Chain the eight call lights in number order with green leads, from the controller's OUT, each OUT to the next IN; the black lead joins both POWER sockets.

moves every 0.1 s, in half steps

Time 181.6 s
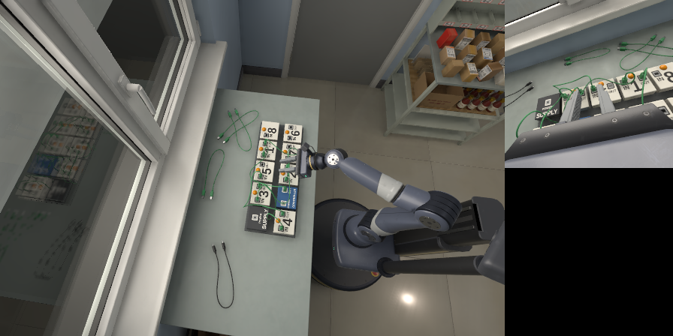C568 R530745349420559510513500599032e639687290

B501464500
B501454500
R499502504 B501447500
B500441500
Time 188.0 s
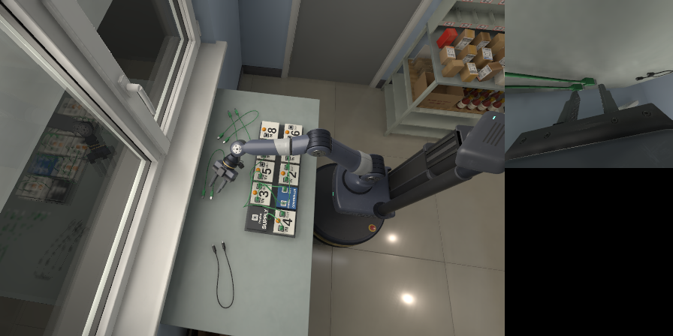C568 R456783334448557437577500437038e567726366

R485516479
R486520481
R490518488
R496516493
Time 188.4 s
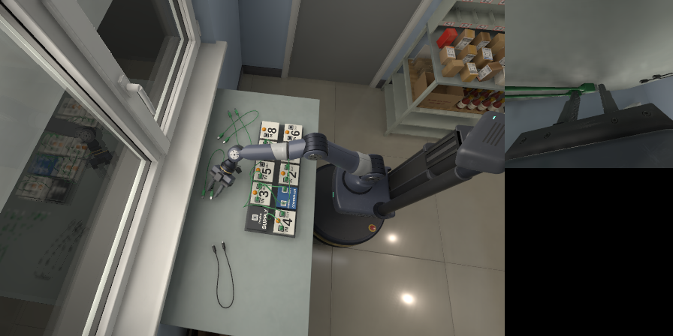C568 R453788330448558437577500436038e564730364

R499510496
R499506498
R502502499
hold
hold
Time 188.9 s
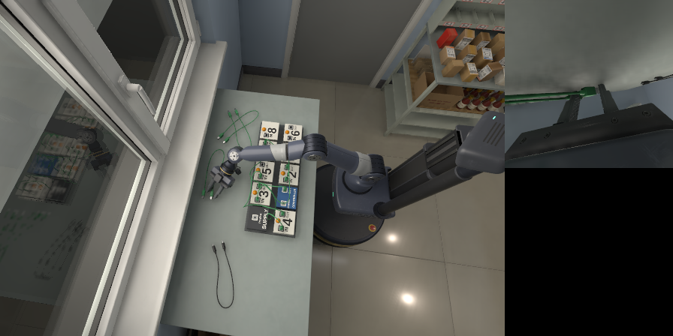C568 R452789329448557437577500436038e564731364

R502502499500500500462
hold
hold
hold
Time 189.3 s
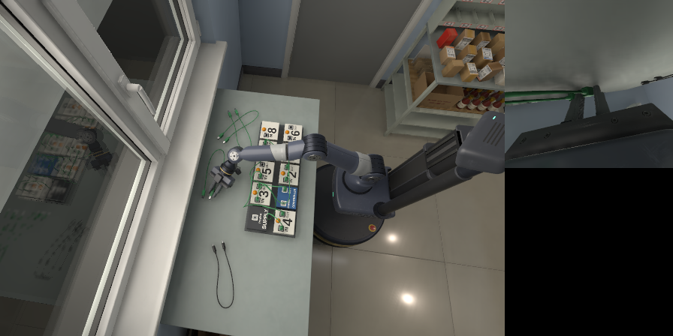C568 R452789329448557437577500436015e564731364

hold
hold
hold
hold
R502492501
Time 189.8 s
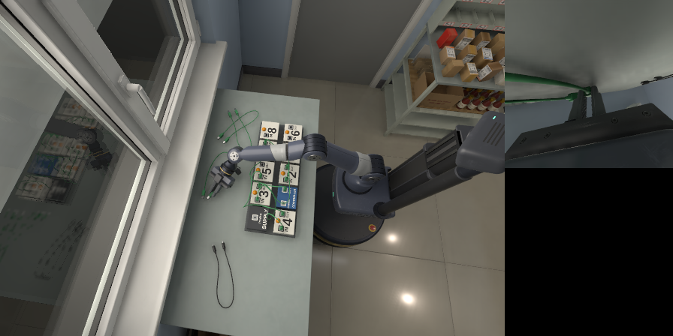C568 R452789329448557437577500436012e564731364

R503476503
R508446506503496503500
R515426508509492508500
R522420512517480516500
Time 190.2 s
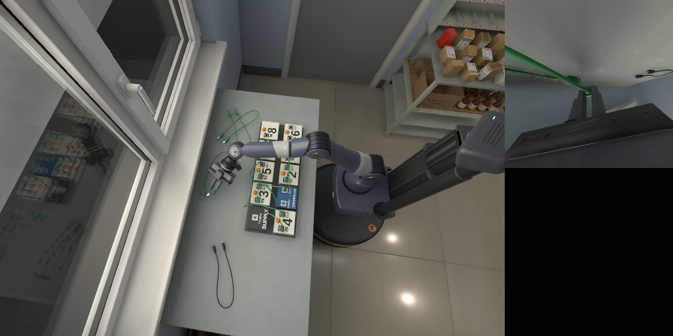C568 R454778330448558437580506440012e567726364

R526426515526468524500
R524436516532462530500
R523450514532462530500
R523458514530462531500
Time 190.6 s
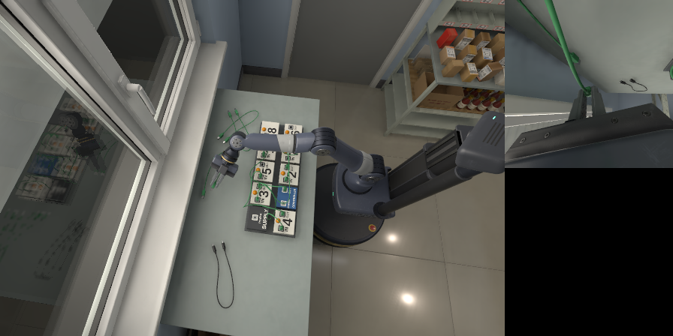C568 R459765334453562437588535468012e571721365

R525464513530458531500
R525464513530458531500
R526466515530458531500
R528468517528458531500
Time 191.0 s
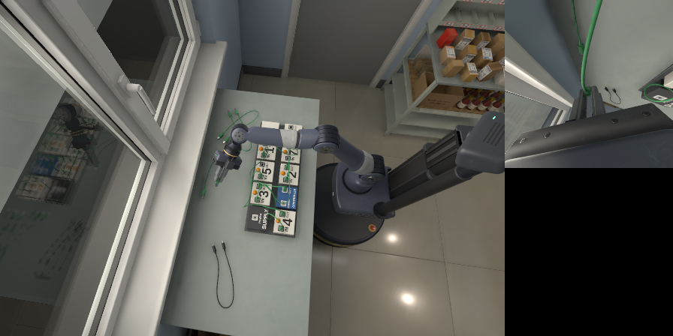C568 R464758337458566437581558507012e573718367

R528470517528458529500
R533472519528458529500
R533476519528456529500
R535478521526454530500
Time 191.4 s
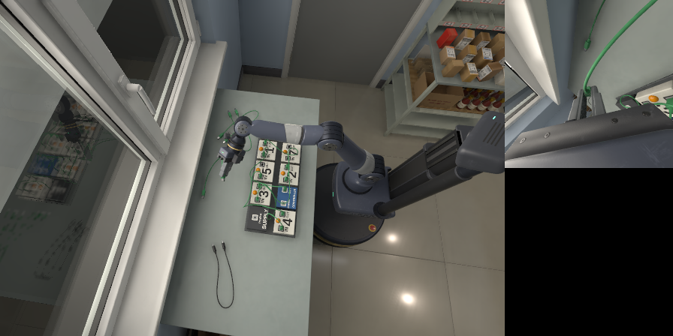C568 R471752341463569438558569543012e576715368

R535480521526454530500
R536484523524456530500
R538484522524454530500
R538488522523454528500
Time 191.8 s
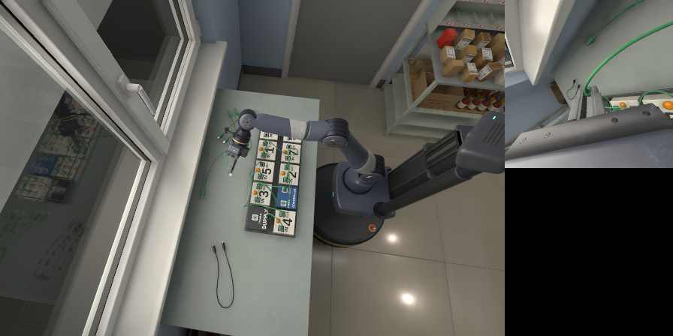C568 R478749345468572439522568569012e580711370

R539490524521452529500
R540492523521452529500
R540492523521452527500
R540496523519452528500
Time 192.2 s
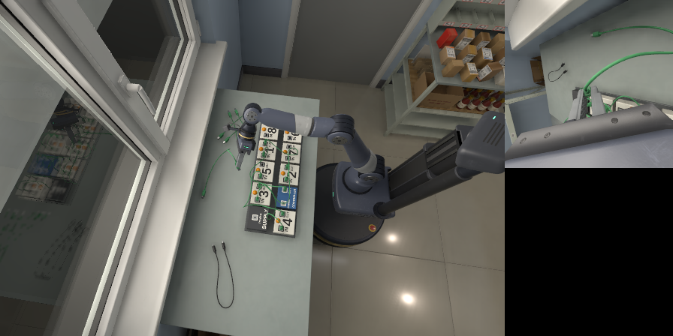C568 R487748350474576440481557580012e584708371

R539498524517450528500
R540498521517450528500
R540500523517450528500
R540502523516450526500
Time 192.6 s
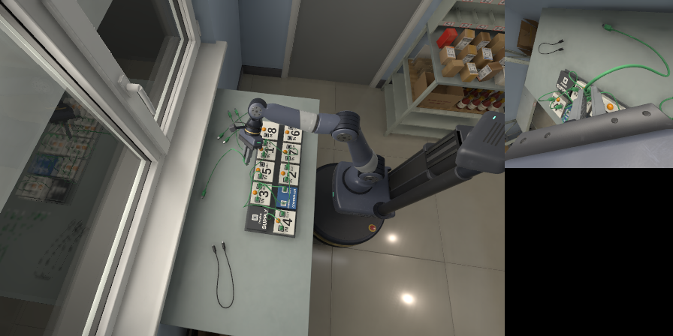C568 R495748356481578441441539571012e589705372

R539504524514450527500
R539504524514450527500
R541506525513448528500
R543514525511448528500
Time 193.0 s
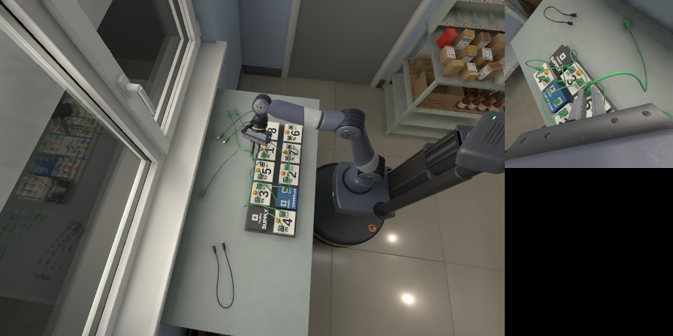C568 R503750361487580442413518545012e592702374

R543526525510448526500
R541552525509452524500
R539576524508460520500
R527584515504476513500
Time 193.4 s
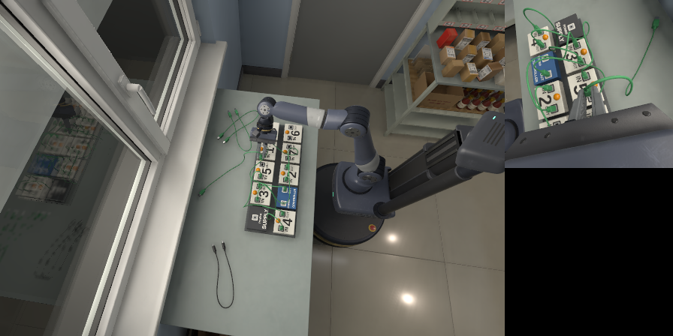C568 R512763366492582443401501515012e596700375

R513578509501490504500
R506558505
R502536501
R502512499
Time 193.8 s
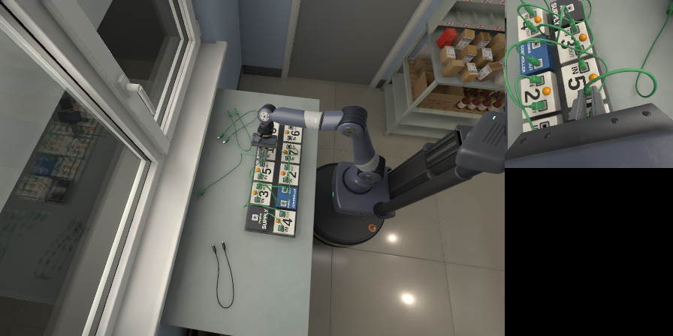C568 R513774366493582443401500513012e594701376

hold
hold
R502500499
R504502499
R506504498
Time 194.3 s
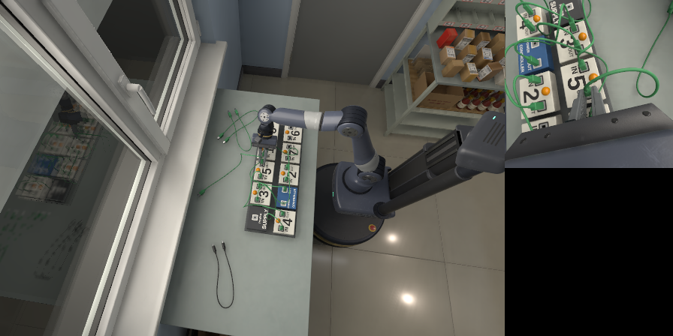C568 R513774366493582443401500513012e594701376

R506504498
R504504499
R502504499
hold
